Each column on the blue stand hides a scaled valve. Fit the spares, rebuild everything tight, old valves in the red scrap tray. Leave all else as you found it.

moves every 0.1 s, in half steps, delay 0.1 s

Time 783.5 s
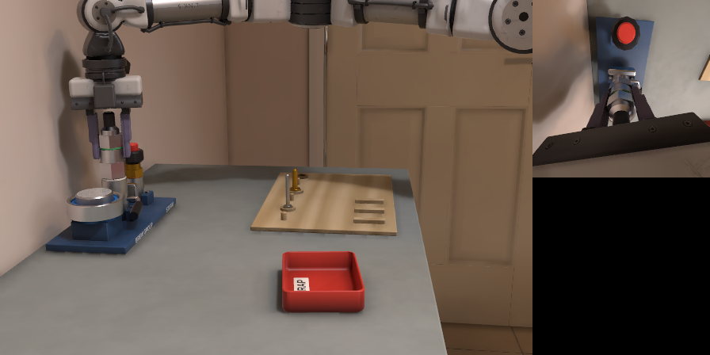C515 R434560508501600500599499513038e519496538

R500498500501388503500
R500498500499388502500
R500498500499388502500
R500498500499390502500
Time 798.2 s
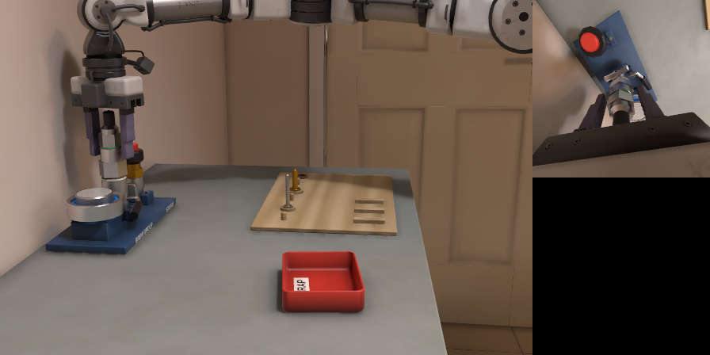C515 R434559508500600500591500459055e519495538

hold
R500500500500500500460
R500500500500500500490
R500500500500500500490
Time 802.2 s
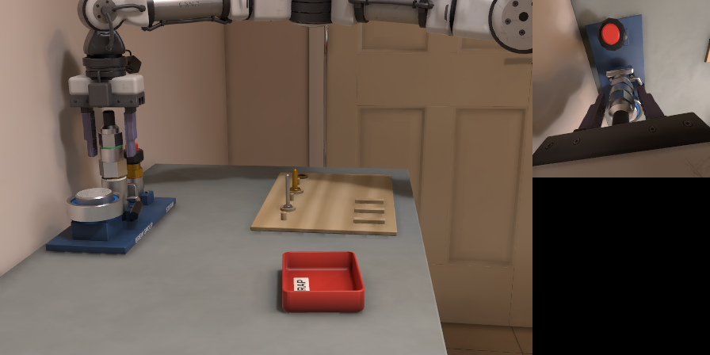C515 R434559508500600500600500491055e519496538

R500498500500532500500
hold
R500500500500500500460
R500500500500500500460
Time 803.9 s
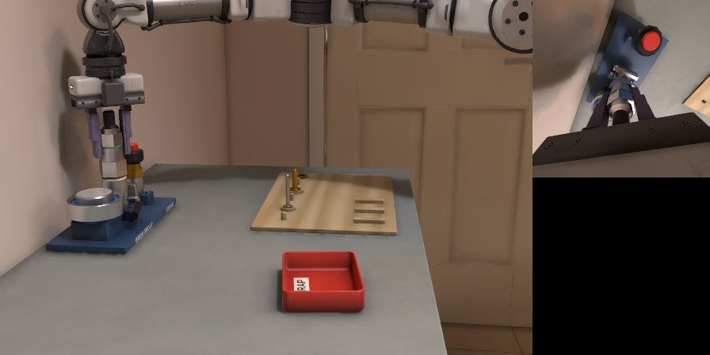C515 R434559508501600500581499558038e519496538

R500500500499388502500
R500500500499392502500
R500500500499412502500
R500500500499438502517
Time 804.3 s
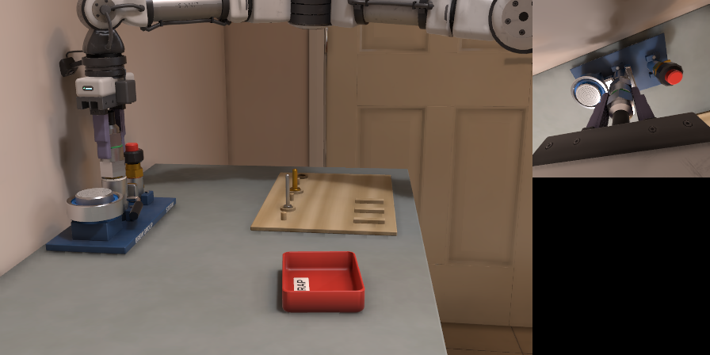C515 R434559508501600500527500596038e519497538

R500500500499468502500
hold
hold
R500500500500508500500
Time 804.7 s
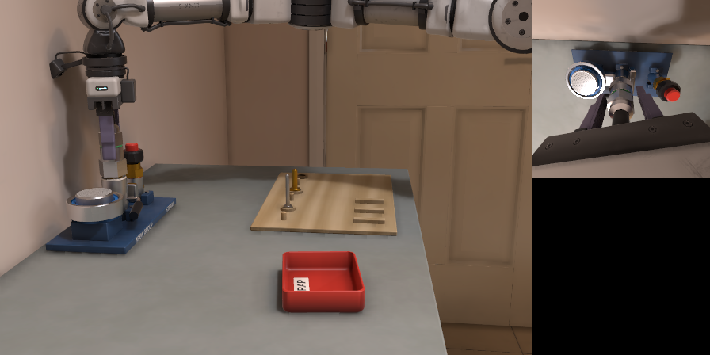C515 R434559508500600500490500600055e519497538

R500500500500546500500
R500500500500590500500
R500500500500616500500
R500500500498622499500
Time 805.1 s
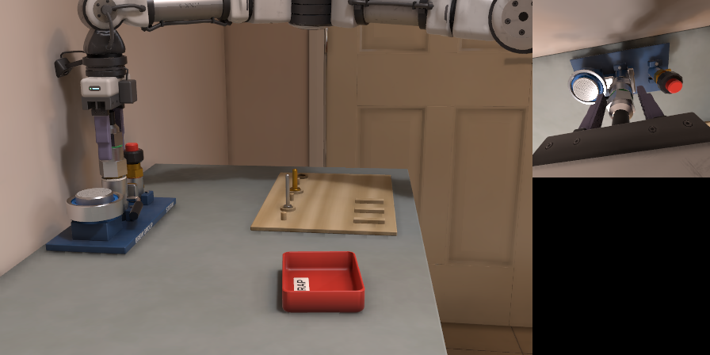C515 R434559508500600500519500598055e519497538

R500500500498622499500
R499500502498622499500
R500500500500622500500
R498500499500622500500
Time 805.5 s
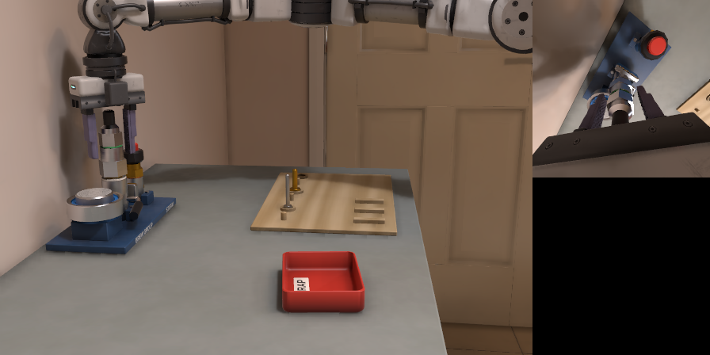C515 R434559508500600500586500552055e519496538

R500500500498622499500
R500500500498614499500
R500500500500576500500
R500500500500532500500
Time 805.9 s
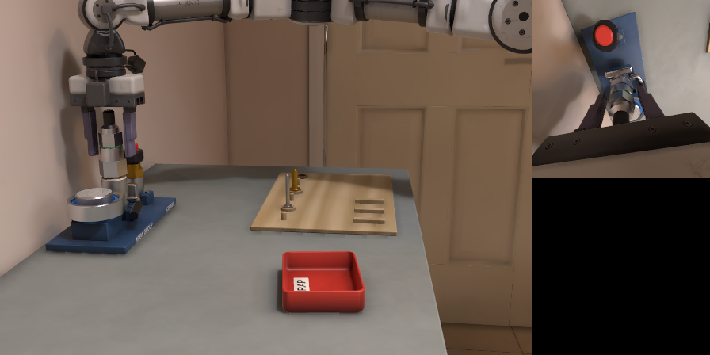C515 R434559508500600500596500472055e520495538

R500500500
R500500500500500500460
R500500500500500500460
R500500500500500500460
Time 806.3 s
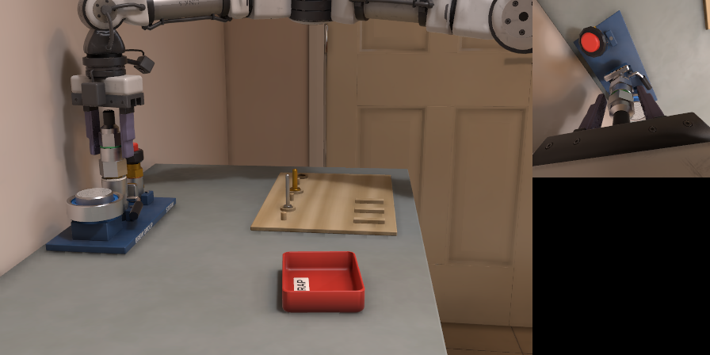C515 R434559508500600500591500459055e519495538

hold
R500500500500500500460
R500500500500500500462
R500500500500492500500
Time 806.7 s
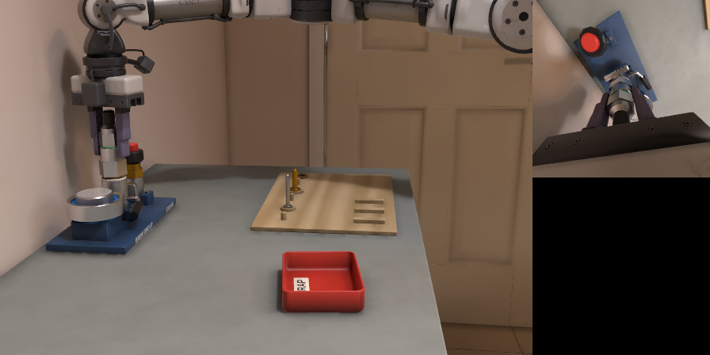C515 R434559508500600500591500459038e520495538

R500500500500458500500
R500500500500422500500
R500500500502400501500
R500500500502394501500
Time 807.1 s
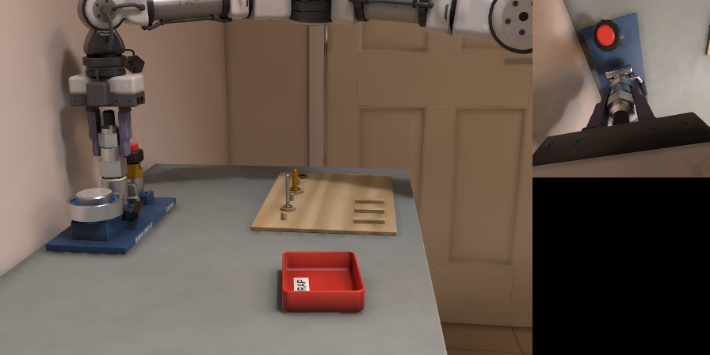C515 R434559508500600500600500492038e519495538

R500500500502394501500
R500500500502394501500
R500500500501394503500
R500500500499398502500
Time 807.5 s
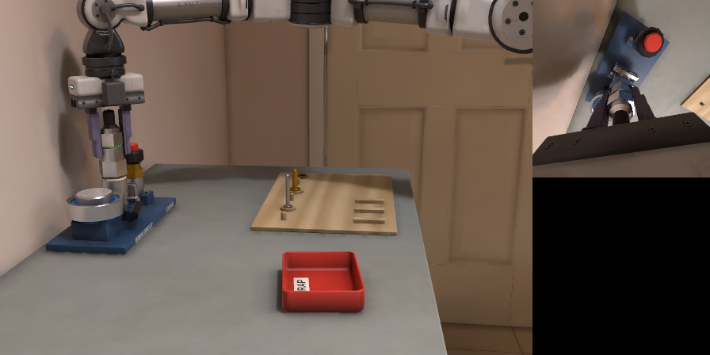C515 R434559508501600500580499560038e519496538

R500498500500418500500
R500494500500442500500
R500492500502460501500
R500488500502470501500
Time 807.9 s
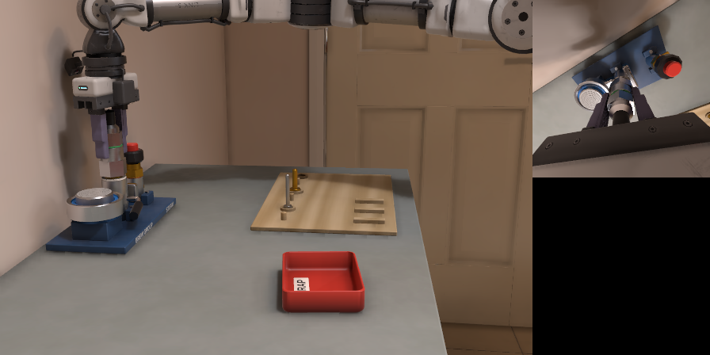C515 R434559508501600500539500592038e519497538

R500488500500482500500
hold
hold
hold
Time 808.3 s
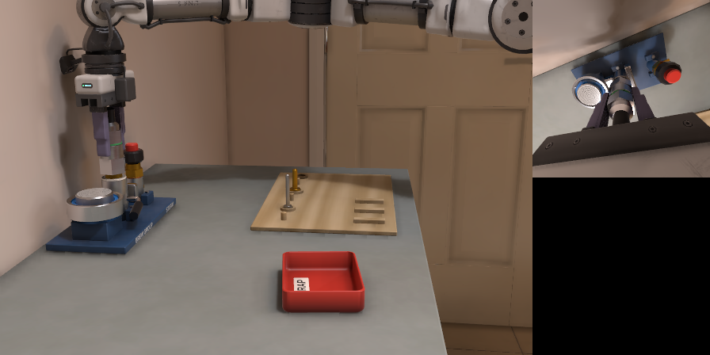C515 R434558508501600500529500596038e519496538

R500476500
R504458502
R516450508
R535458519
R563478539500498500500
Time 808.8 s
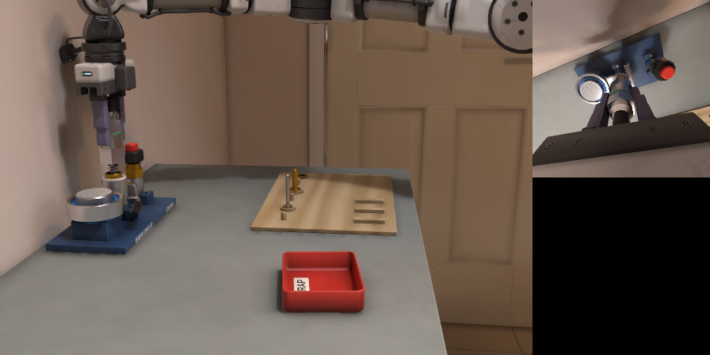C515 R435552509501600500529500596038e520494539

R587496553
R603510563500498500500
R605512562
R605514562501498498500
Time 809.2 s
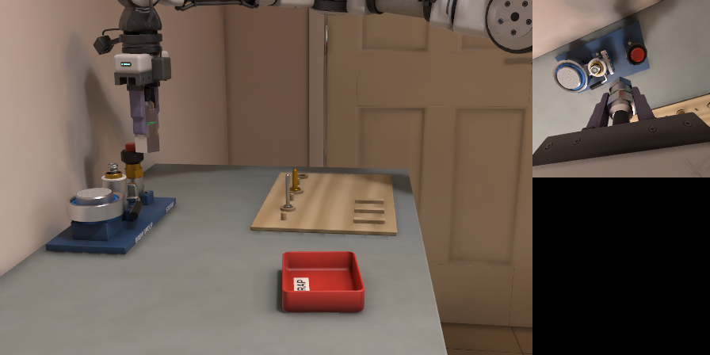C515 R450551518500600500528500596038e533491556

R605514562
R605516564
R605516564500498500500
R605514562
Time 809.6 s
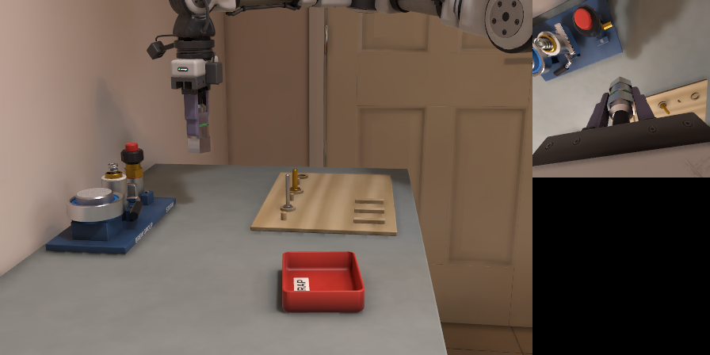C515 R468554529500600501527499596038e551491571

R605514562e607498545
R605514562499498497500e611496538
R605516564e616496532
R605514562
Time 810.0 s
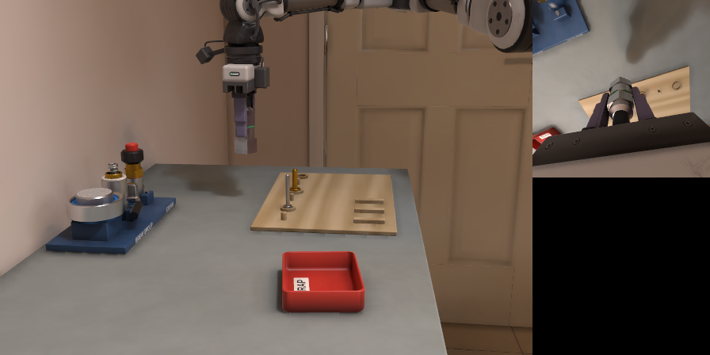C515 R491558543500600500526500597038e573490581

R604514561500498500500
R604516561
R603520563
R602526560
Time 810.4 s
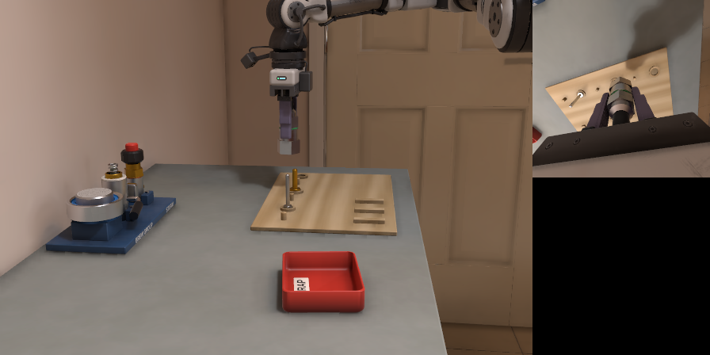C515 R511561556500600500524500597038e597491585

R598532559501498498500
R593542556
R584552552500498500500
R560554536
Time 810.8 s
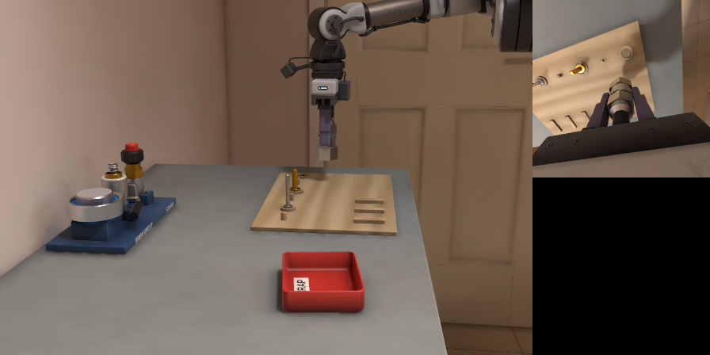C515 R529567567500600500524500597038e619494583

R534546521500498500500
R514530509
R505522503500500500516
R500508500500500500500
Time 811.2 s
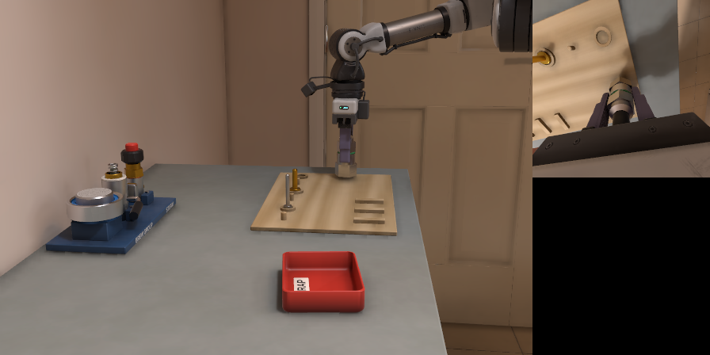C515 R539578573500600500523500597038e628498581

hold
R500500500
hold
hold
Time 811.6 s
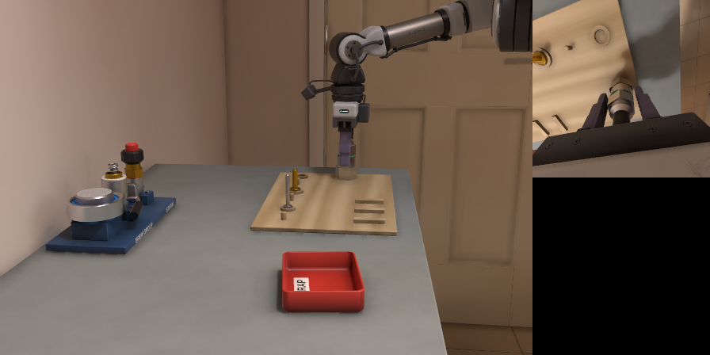C515 R539580573500600500522500597054e627499581

hold
hold
R500480500
R501454498
R501422498
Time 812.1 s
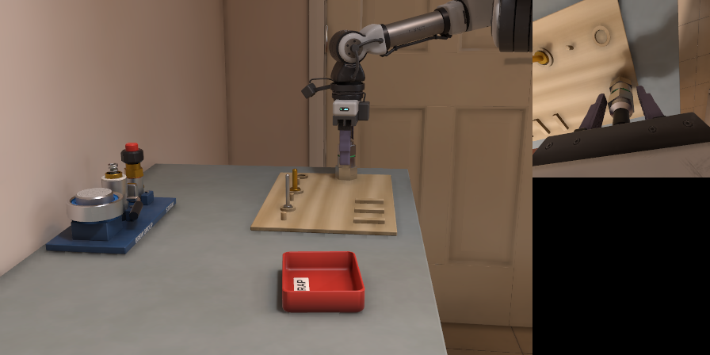C515 R540577574500600500523500597054e628498581

R501404498
R498404499
R495420497500500500477
R476444486
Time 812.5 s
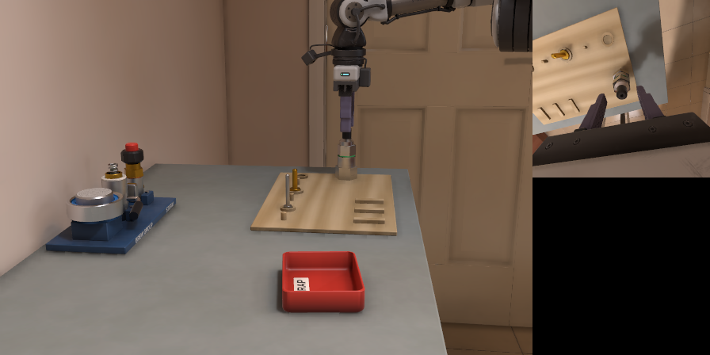C515 R540559573500600500523500597054e629489579

R451466472
R426484455
R411494446
R402500441
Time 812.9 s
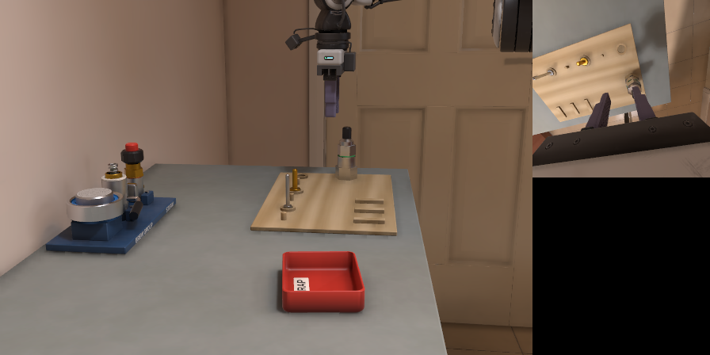C515 R529553567500600500523500597032e621484581

R400502440
R400502440
R401500439
R402500441
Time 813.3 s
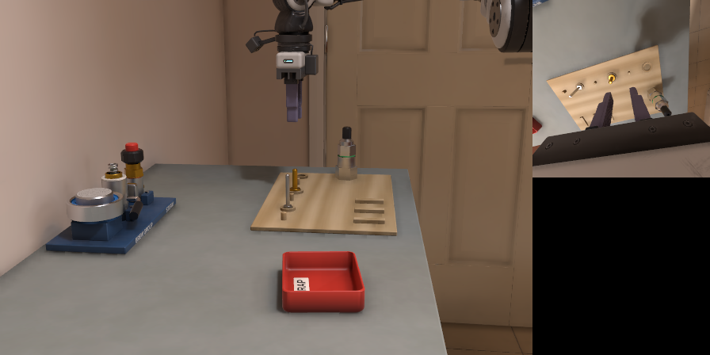C515 R512553556501600500523500597031e597484584

R402500441
R400502440
R401500439
R401500439
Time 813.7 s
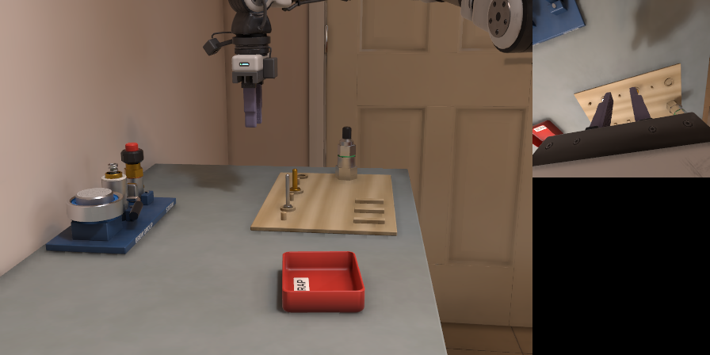C515 R490553543501600500523499597031e574485580

R402500441
R400502440
R400500440499500502500
R400500440
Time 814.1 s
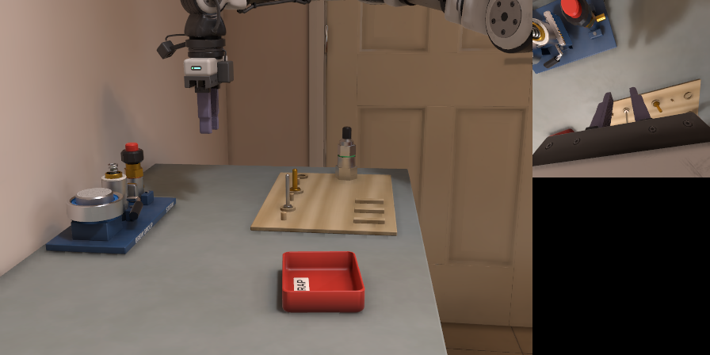C515 R470554531501600500523499597031e553487572

R402500441
R400502440
R400502440
R403508444
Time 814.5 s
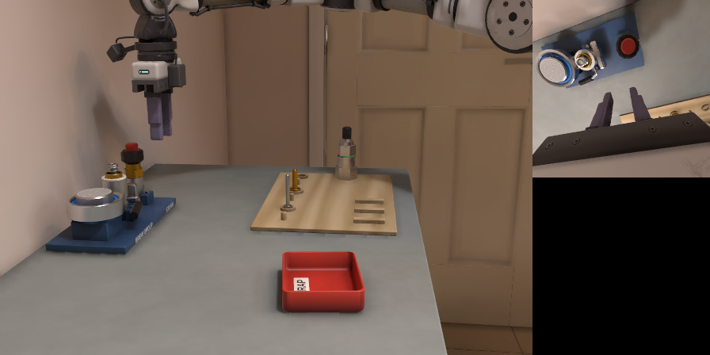C515 R453554520501600500523500597031e535489558

R412514448
R436522462
R459526478
R482520496
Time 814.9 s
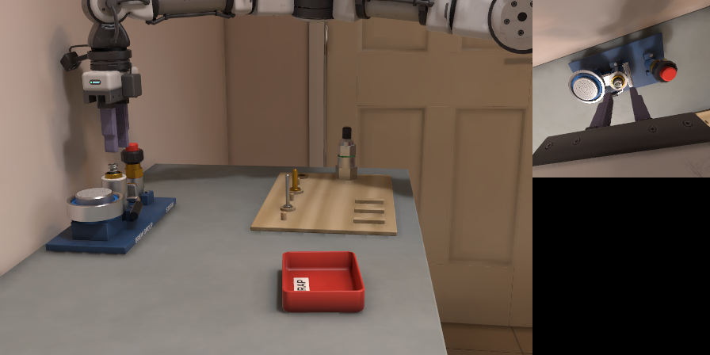C515 R435557509501600500523499597031e521494540

R494508499
hold
hold
hold
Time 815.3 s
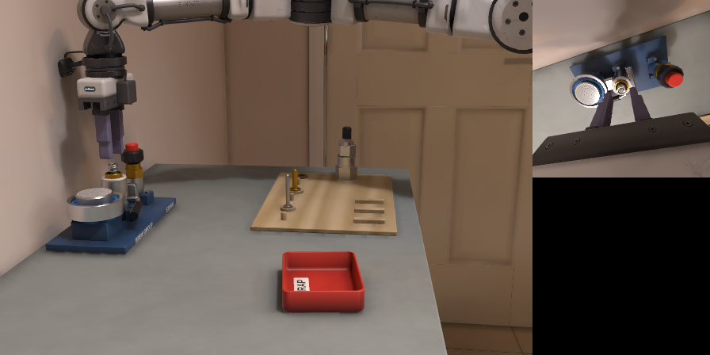C515 R434559508500600500522499597031e519495538

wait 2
R499514502
R499526502
R499532502498500499500
R500524500
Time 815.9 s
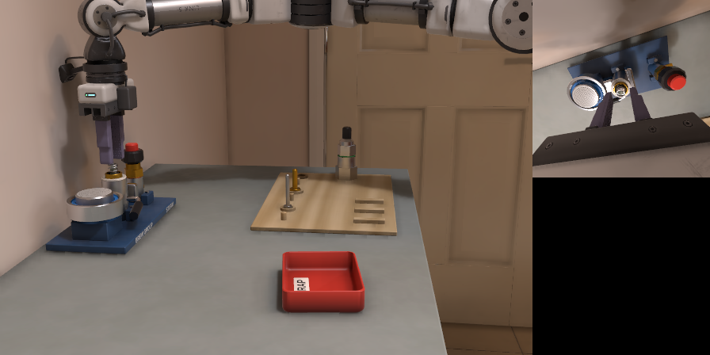C515 R434562509500600501523499597031e519496538

R500516500
R500510500
hold
hold
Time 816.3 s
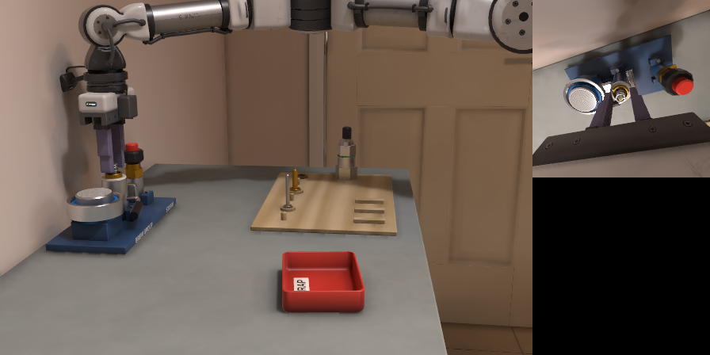C515 R434565509500600500523500597031e519499538

R500500500500500500470
hold
hold
hold
hold
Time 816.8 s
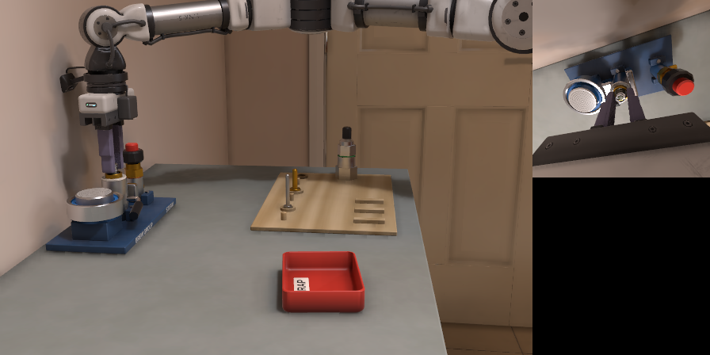C515 R434566509500600500523500597018e519499538

hold
R500496500
R500478500
R500456500
R500436500
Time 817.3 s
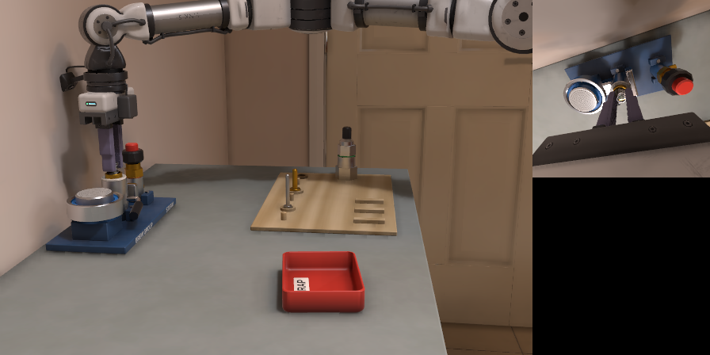C515 R434564509501600500522500597017e519498538

R506430501
R529442505
R557462512
R586482519
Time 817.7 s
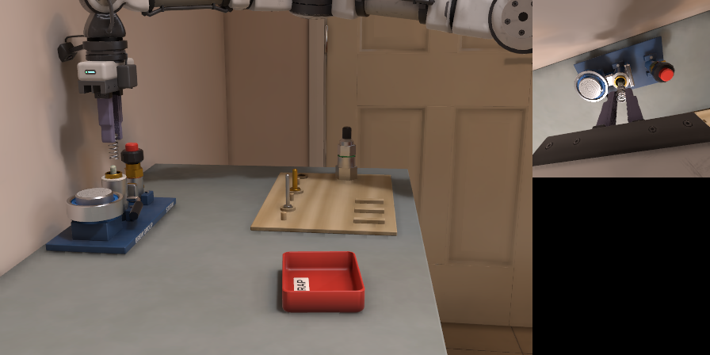C515 R435552509500600500523500597017e521491540

R607492523
R617498525501500498500
R617500524
R617500524
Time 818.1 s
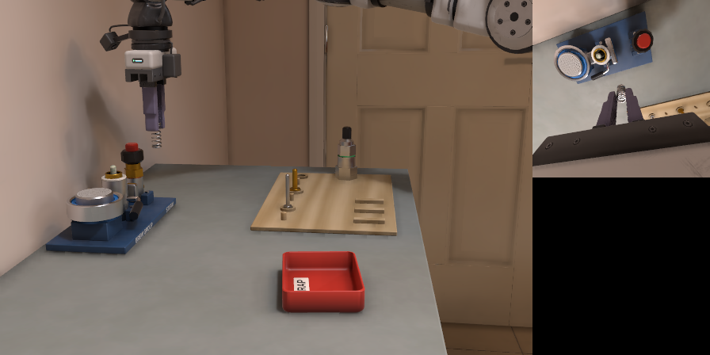C515 R455549513500600500523500597017e535487557

R617500524
R618500526
R617504525
R617508525
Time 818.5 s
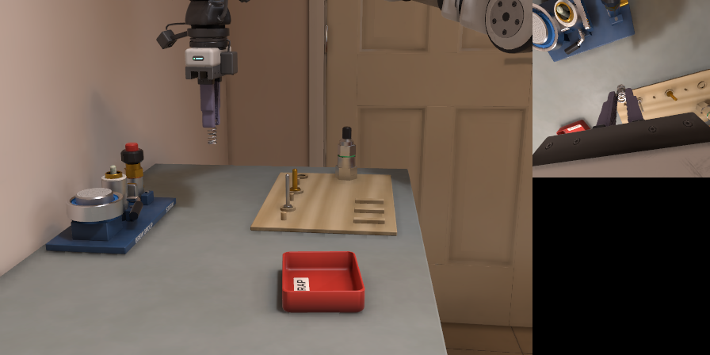C515 R475549517500600500523500597017e552483570

R617514524
R615524524
R611534523
R603550521
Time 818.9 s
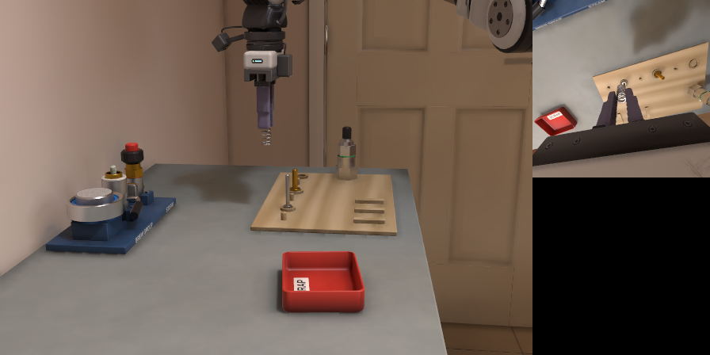C515 R500551523500600500523500597017e572483579

R595564519
R576582517
R560592514
R539590508
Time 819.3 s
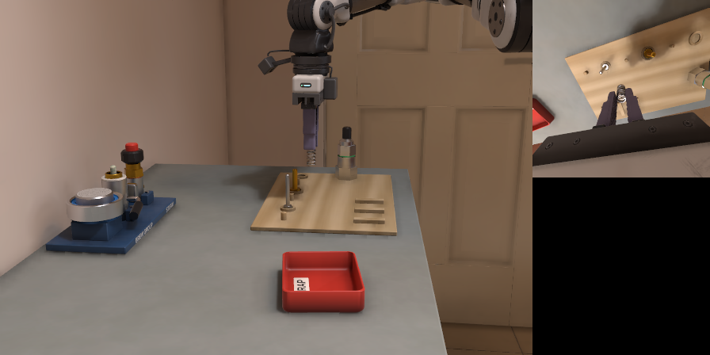C515 R518561527500600500523500597017e589488584

R521574503
R508552502
R502532501500500500513
R500516500
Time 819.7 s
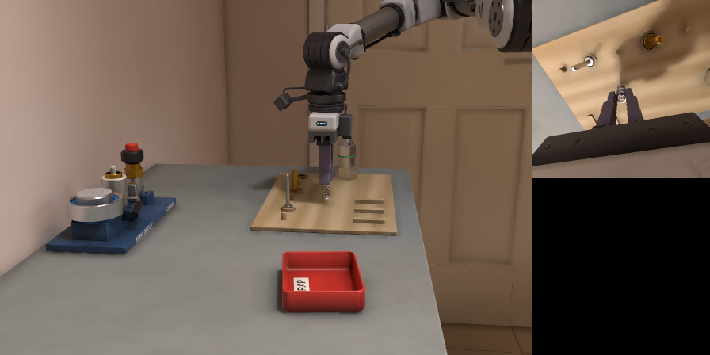C515 R525577528500600500522500597017e591495585

hold
hold
hold
hold
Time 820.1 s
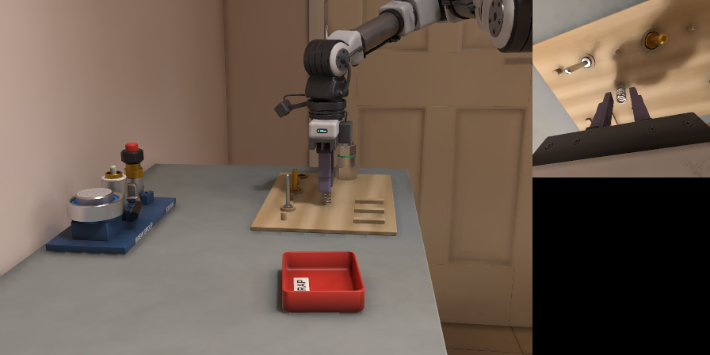C515 R525581528500600500522500597030e591496585

R500478500
R494454499500500500494
R470434494
R442430487
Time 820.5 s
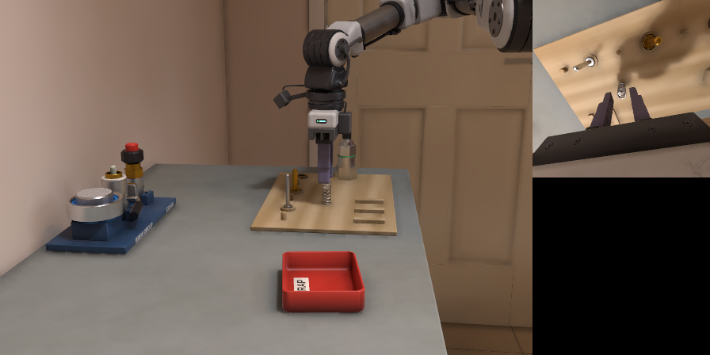C515 R524575528500600499523501597030e592493585

R413440482
R397456479
R387470476
R385478476
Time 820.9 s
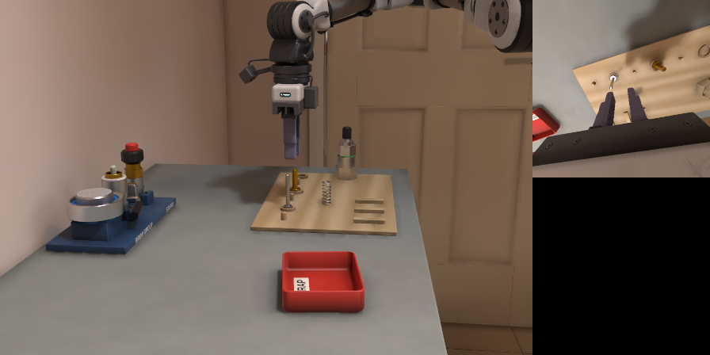C515 R509564525500600499523500597024e578488582

R383486475
R383490475
R383492475
R384490477
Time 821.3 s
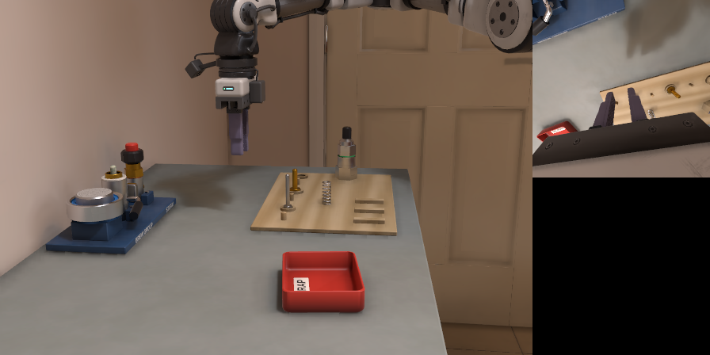C515 R484561519501600499522500597024e558489575

R383492476
R383492476
R383492476
R384492477
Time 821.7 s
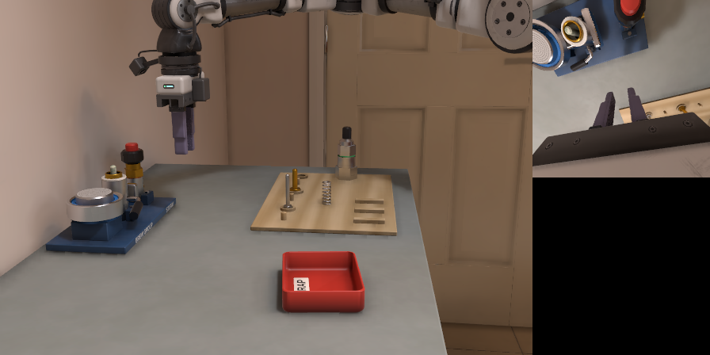C515 R460559514501600500523500597024e540491563

R386494478
R392498479501500503500
R417506484
R444514491
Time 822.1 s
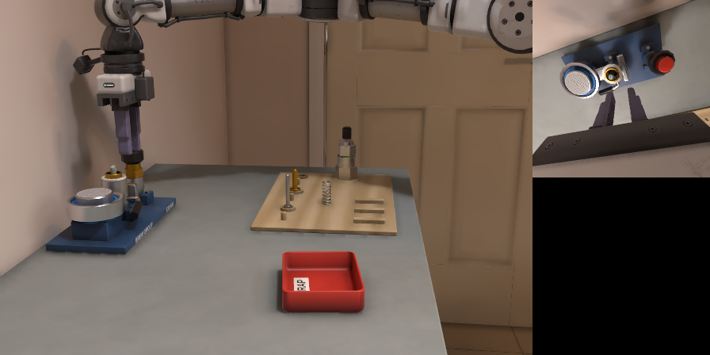C515 R439558509501600500523500597024e524494545

R472512498
hold
hold
hold
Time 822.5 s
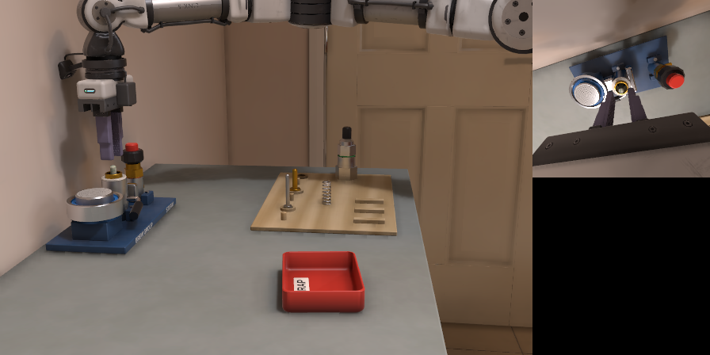C515 R434560508501600500522500597024e519496538

hold
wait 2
R499512502
R499522502
R500528500
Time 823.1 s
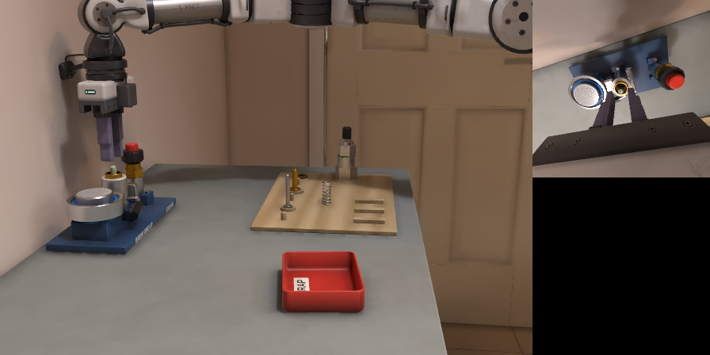C515 R434561509500600500523500597024e519496538

R500522500
R500514500
R500508500
hold
